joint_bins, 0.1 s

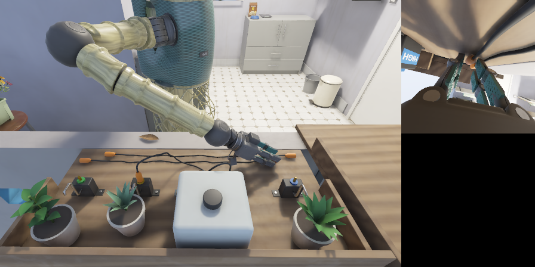R joints 110 55 43 105 15 -7 75, 825 -217 32, 54 68 -50, -79 62 -1, 26. Torso joints 677. Camera 1051 -733 559, -59 49 -64, 64 77 0

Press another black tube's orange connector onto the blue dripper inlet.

128 128 128 128 128 128 128 60 128
